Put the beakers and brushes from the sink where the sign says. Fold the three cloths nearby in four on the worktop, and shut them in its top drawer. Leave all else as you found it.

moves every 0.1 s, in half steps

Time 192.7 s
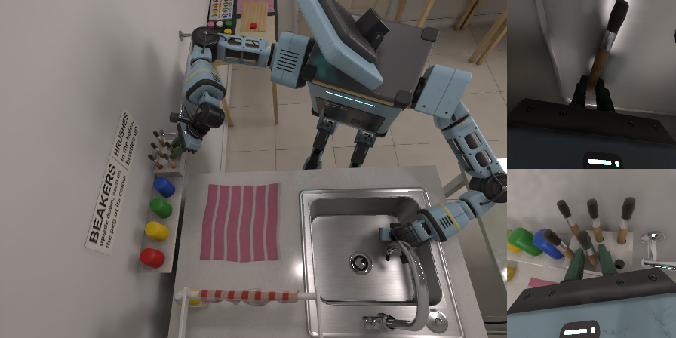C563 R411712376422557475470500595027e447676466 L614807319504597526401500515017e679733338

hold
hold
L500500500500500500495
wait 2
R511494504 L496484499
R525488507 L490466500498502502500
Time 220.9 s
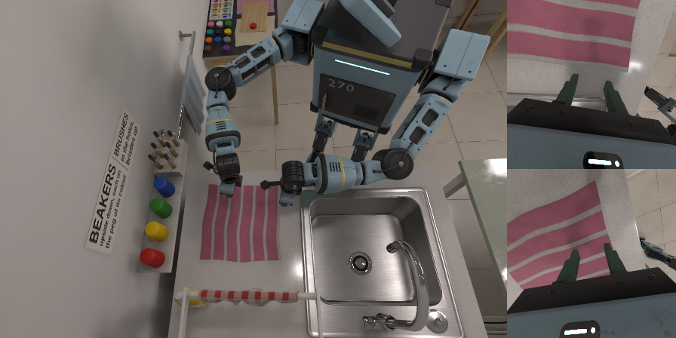C563 R460755355486599502519500598045e461690431 L511755345486599502518500598047e595707351

hold
hold
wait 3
Re503522503
R500498498e505540503
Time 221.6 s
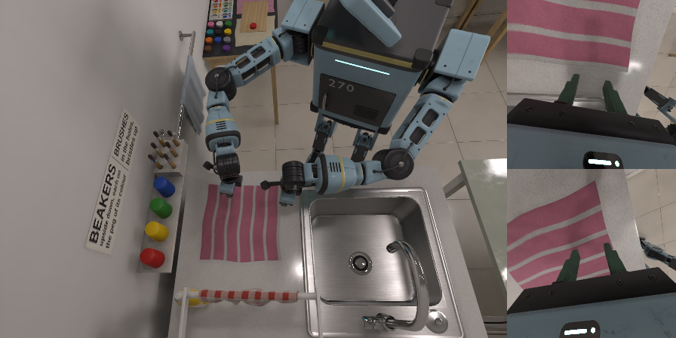C563 R461755355487599502519500598045e461692431 L511755345486599503518500598045e595707351

Re508544502
R498500500500498502500e510544502
Re512542502
R500500500e513540499
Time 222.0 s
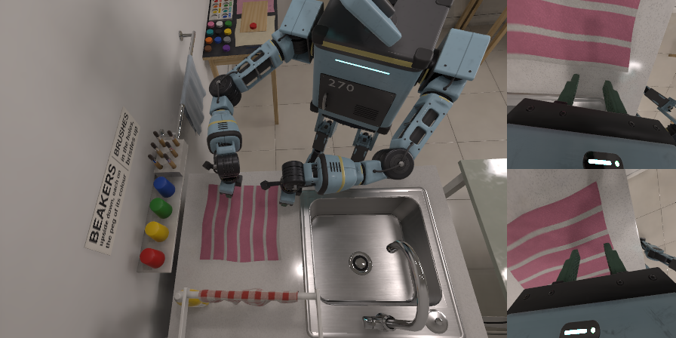C563 R460754355486599502519501598045e463701431 L511755345486599503519500598045e595707351

Re515542495
R500500498e517540495
Re520538494
Re522538492
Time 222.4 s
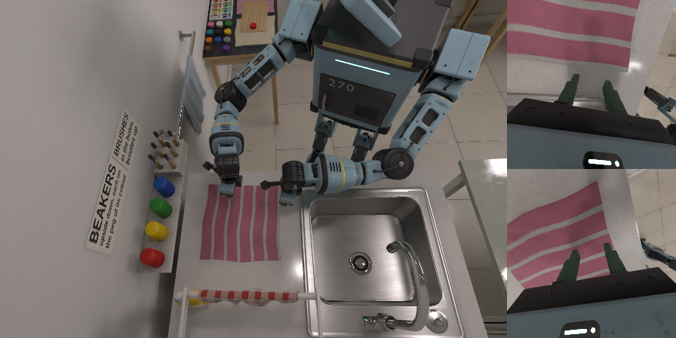C563 R460755355487599502519501598045e466710430 L511755345486599503519500598045e595707351

R500500500e524538493
R498498498e526538491
R500498498500500502500e527536489
R500500500e522528490
